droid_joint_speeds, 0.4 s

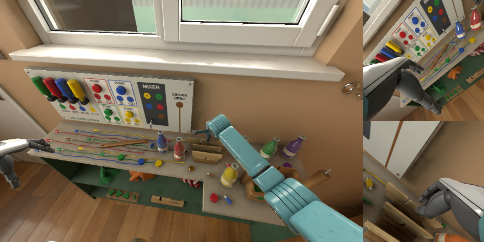R joints 46 4 -44 69 6 -71 44, 593 -59 91, 0 1 -100, 100 -3 0, 14, tips 15 33 124, 21 61 125, 4 61 125. L joints -27 39 61 128 68 -89 -8, 277 500 242, 0 0 -100, -100 0 0, 96, tips 15 12 123, 21 -106 124, 4 -106 125. Torso joints 379. Base. Camera 127 11 640, 72 10 -69, 14 -99 0

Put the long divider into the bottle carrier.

[-0.04, -0.04, -0.02, -0.20, -0.05, 0.20, 0.02, 0.85, 0.000, 0.000, 0.000, 0.000, 0.000, 0.000, 0.000, 0.000, 0.000, 0.00, 0.00, 0.00, 0.00, 0.00, 0.00, 0.00, 0.00, 0.000, 0.000, 0.000, 0.000, 0.000, 0.000, 0.000, 0.000, 0.000, 0.000, 0.000, 0.000, 0.000]
